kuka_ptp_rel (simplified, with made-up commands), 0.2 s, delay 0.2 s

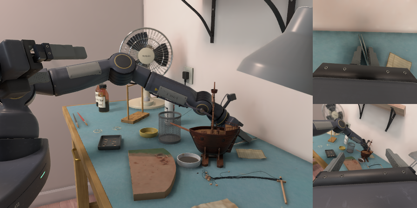R joints 6 -23 -10 144 78 60 28, 311 -108 348, 55 83 -7, 77 -47 43, 110. L joints 23 74 24 41 112 -18 37, 819 369 17, 77 10 -64, 23 -96 13, 17. Torso joints 541. Camera 497 -623 410, -1 97 -25, 100 1 0

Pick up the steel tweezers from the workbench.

L: PTP_REL {A1 -0.06, A2 0.08, A3 -0.16, A4 -0.10, A5 -0.13, A6 0.09, A7 0.11}
L: GRIP(12.8)
